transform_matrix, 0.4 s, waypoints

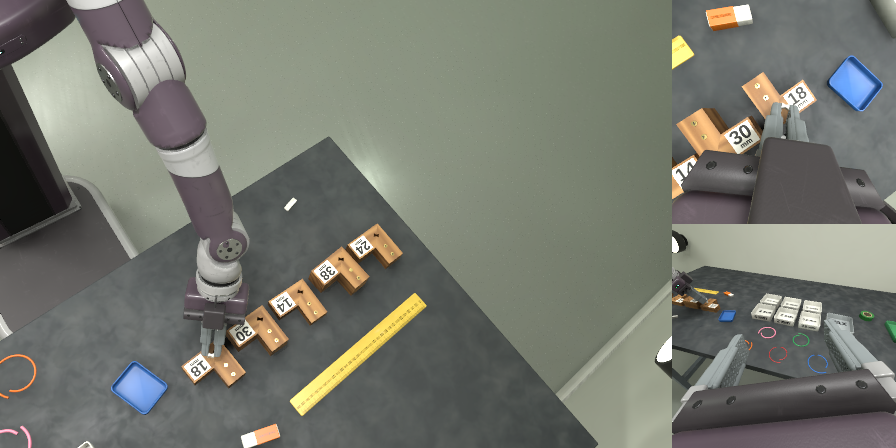R 294 -328 256, 91 31 -26, 37 -90 22, 94. L 582 158 55, 41 -33 -85, -62 -79 1, 9. Camera 809 31 1131, -25 36 -90, 57 81 17
right matrix: 0.167 0.368 0.915 0.294 0.297 -0.903 0.309 -0.328 0.940 0.220 -0.260 0.256; gripper: 0.094
left matrix: 0.669 -0.619 0.411 0.582 -0.523 -0.785 -0.332 0.158 0.528 0.008 -0.849 0.055; gripper: 0.009

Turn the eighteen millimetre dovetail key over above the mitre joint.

right matrix: 0.166 0.368 0.915 0.294 0.298 -0.903 0.309 -0.328 0.940 0.221 -0.259 0.256
left matrix: 0.667 -0.620 0.413 0.581 -0.522 -0.785 -0.335 0.159 0.532 0.007 -0.847 0.046; gripper: 0.000
